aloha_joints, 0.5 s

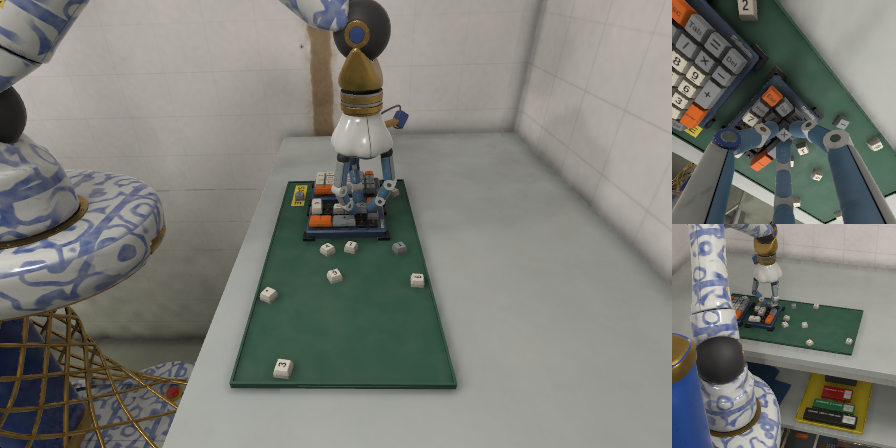R joints -28 42 -32 90 25 55 64, 571 59 57, 0 0 -100, 26 -97 0, 17, tips 0 -16 147, 14 8 147, -16 8 147. Torso joints 497. Base. Camera 554 -497 372, -4 84 -54, 100 3 -3
[-0.496, 0.738, -0.556, 1.568, 0.442, 0.964, 1.113, 0.12, 0.000, -0.016, 0.147, 0.014, 0.008, 0.147, -0.016, 0.008, 0.147, 0.497, 0.000, 0.000, 0.000]

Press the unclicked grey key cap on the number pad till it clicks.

[-0.497, 0.735, -0.557, 1.566, 0.440, 0.969, 1.115, 0.15, 0.000, -0.018, 0.147, 0.015, 0.009, 0.147, -0.015, 0.009, 0.147, 0.497, 0.000, 0.000, 0.000]
